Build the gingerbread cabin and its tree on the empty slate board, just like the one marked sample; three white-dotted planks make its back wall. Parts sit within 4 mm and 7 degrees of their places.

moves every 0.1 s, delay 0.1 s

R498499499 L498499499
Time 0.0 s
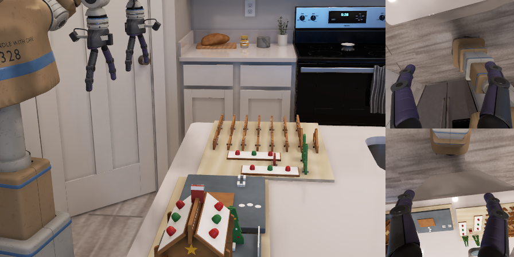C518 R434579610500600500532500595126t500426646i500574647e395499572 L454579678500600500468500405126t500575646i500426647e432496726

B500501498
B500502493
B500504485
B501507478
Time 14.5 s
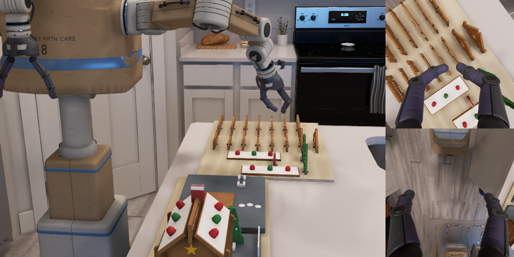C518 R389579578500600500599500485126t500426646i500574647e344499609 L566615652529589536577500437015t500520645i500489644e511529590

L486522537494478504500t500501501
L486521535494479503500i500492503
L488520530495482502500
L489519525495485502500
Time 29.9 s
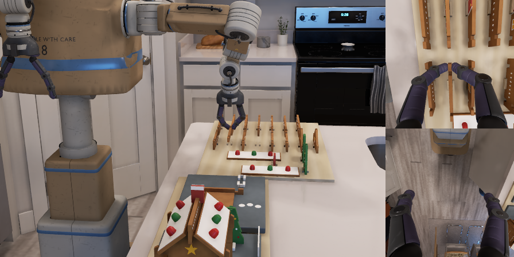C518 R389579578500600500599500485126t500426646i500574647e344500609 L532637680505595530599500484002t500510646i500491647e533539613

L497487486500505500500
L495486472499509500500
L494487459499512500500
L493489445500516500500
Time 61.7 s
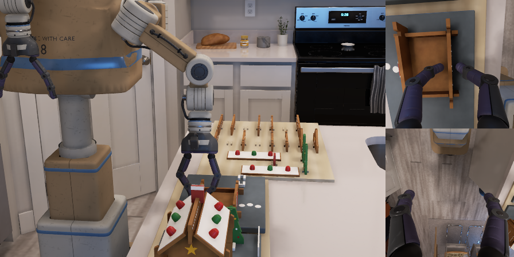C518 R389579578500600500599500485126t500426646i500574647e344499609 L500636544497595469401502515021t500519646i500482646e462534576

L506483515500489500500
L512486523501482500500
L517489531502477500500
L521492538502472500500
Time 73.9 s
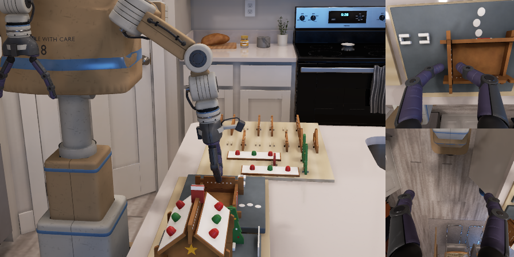C518 R389579578500600500599500485126t500426646i500574647e345499609 L514630558515599499486502401021t500519646i500482646e461528576

L509486522501489499500
L515493536503482499500
L519500549504477499500e514499498
L520505560504473497500e518502498
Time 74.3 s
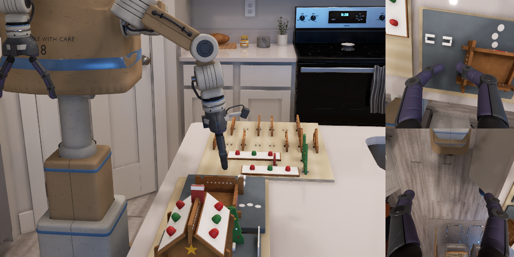C518 R389579578500600500599500485126t500426646i500574647e345499609 L518626571516599505507504400021t500519646i500482646e462524577

L519508568505471496500
L515507571506470495500
L511505572507471494500
L508503574508471493500
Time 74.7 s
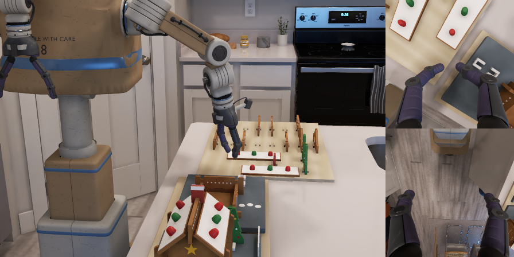C518 R389579578500600500599500485126t500426646i500574647e344499609 L525629597516597517544509411021t500519646i500482646e471527576

L504501573508472492500e520516499
L500499575508472491500
L496497573508474491500
L492496571509475490500
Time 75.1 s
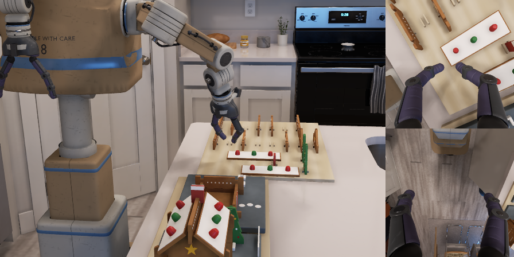C518 R389579578500600500599500485126t500426646i500574647e344499609 L526630634515591538582510444021t500519646i500482646e481535576

L488496569510475490500
L487498557509479491500
L487502546507483492500
L491507529505490495500
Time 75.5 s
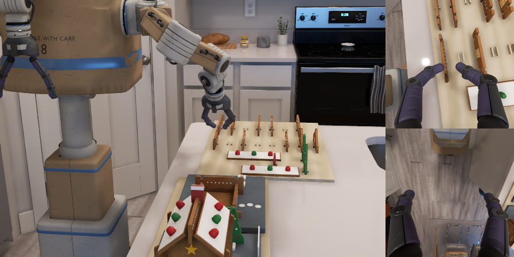C518 R389579578500600500599500485126t500426646i500574647e344499609 L520630660511584553596504474021t500519646i500482646e489548579

L495510515503495498500
L497507507
hold
hold
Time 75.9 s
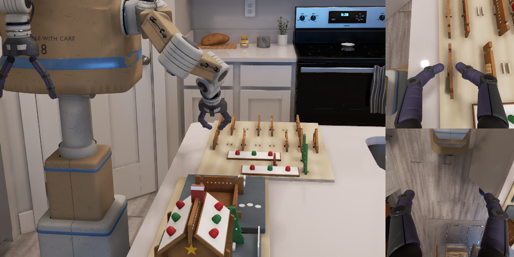C518 R389579578500600500599500485126t500426646i500574647e344499609 L518633668509581558599500484021t500519646i500482646e490557581

hold
hold
hold
L499499500
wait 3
L500504501
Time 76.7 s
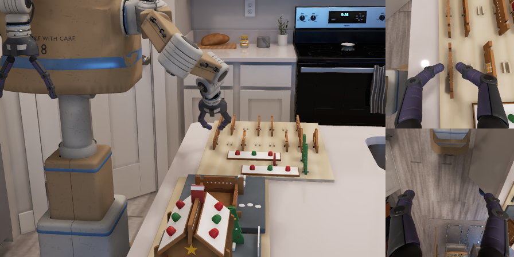C518 R389579578500600500599500485126t500426646i500574647e344499609 L518633668509581558599500484021t500519646i500482646e490557581

L500509501e500504501
L500512500e499507502
L500514500499499499500
L500513501
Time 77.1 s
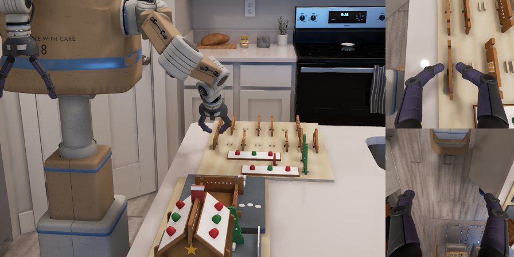C518 R389579578500600500599500485126t500426646i500574647e344499609 L518637667509581558599500484021t500519646i500482646e490559581

L499510502500500500500e492513503
L499505501
hold
hold
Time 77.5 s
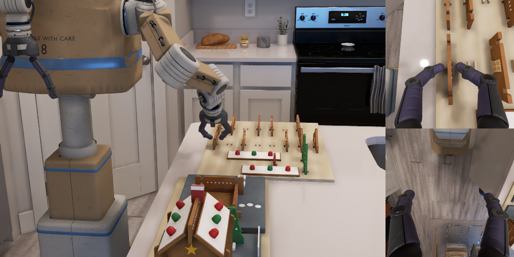C518 R389579578500600500599500485126t500426646i500574647e344499609 L518642667509581558599500485021t500519646i500482646e487564582

hold
Lt500494500i500504501
hold
Lt500494499i500504500
Lt500494500i500506500
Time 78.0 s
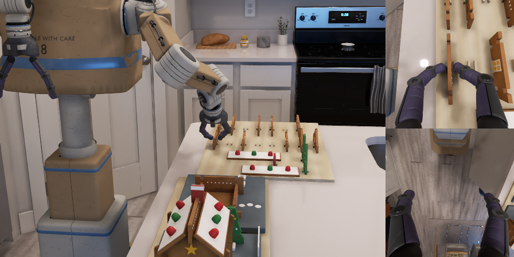C518 R389579578500600500599500485126t500426646i500574647e344499609 L518642667509581558599500485013t500514646i500485647e488564582

Lt500495500i500506500
Lt500495500i500505500
Lt500498499i500502499
Lt500496498i500507497
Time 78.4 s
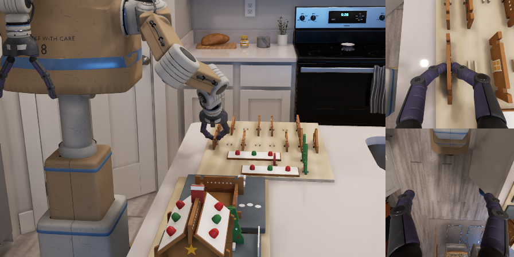C518 R389579578500600500599500485126t500426646i500574647e344499609 L518642667509581558599500485004t500509647i500489648e488564582

Lt500493496i500512494
Lt500491496i500514494
L499496502
L499492501
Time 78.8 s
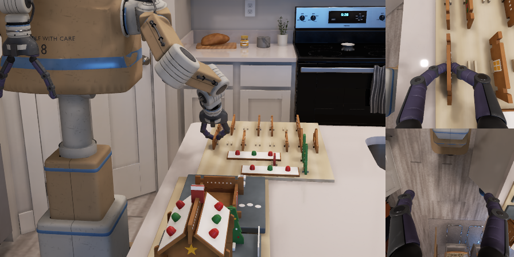C518 R389579578500600500599500485126t500426646i500574647e344499609 L518642667509581558599500485002t500509646i500490646e488564582

L499488501
L499485501
L499485501
L499487501
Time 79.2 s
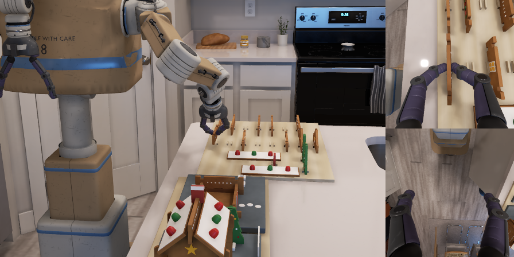C518 R389579578500600500599500485126t500426646i500574647e344499609 L518637667509581558599500485002t500508646i500490646e488561581

L499491502
L499495502
hold
hold
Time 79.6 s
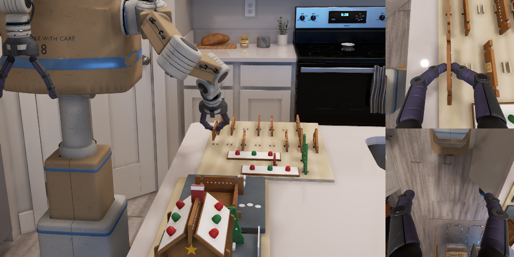C518 R389579578500600500599500485126t500426646i500574647e344499609 L518634667509581558599500485002t500508646i500490646e489558581

L501491498500502500500
L503483492500504500500
L507479480500509500500
L511478467500514500500
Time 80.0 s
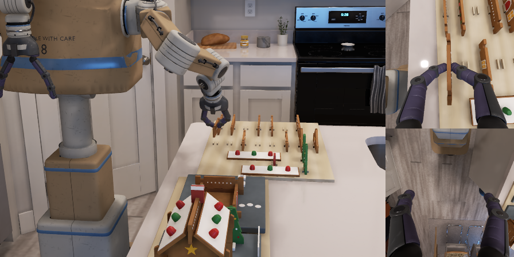C518 R389579578500600500599500485126t500426646i500574647e344499609 L519630664512581557598500480002t500508646i500490646e488554579

L514480453500519500500
L516484443500522500500
L515488435501524500500
L512491434501523500500e458481503
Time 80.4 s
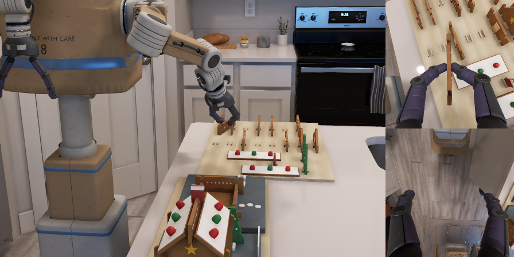C518 R389579578500600500599500485126t500426646i500574647e344499609 L527622641528581552587501451002t500508646i500490646e471542575

L507493433500522501500
L504494431500522500500
L500495431500522500500
L496496431500521500500
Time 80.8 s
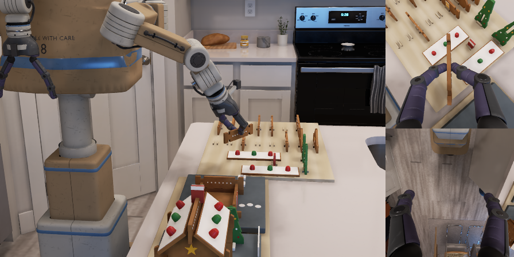C518 R389579578500600500599500485126t500426646i500574647e345499609 L532620610543581541566502425002t500508646i500490646e454535577

L492498431499521500500
L489499432499521500500e488499505
L485499434500520500500
L481500433500520500500
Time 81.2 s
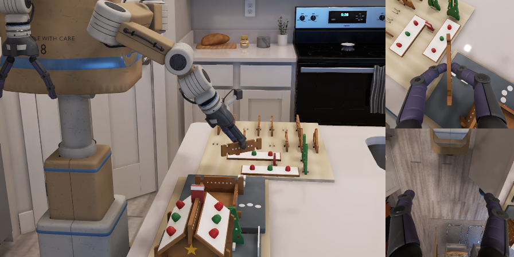C518 R389579578500600500599500485126t500426646i500574647e345499609 L530619579553581525539503408002t500508646i500490646e446534579

L477501435500519501500
L474502438500519501500
L472503441499519500500
L470505444499518500500
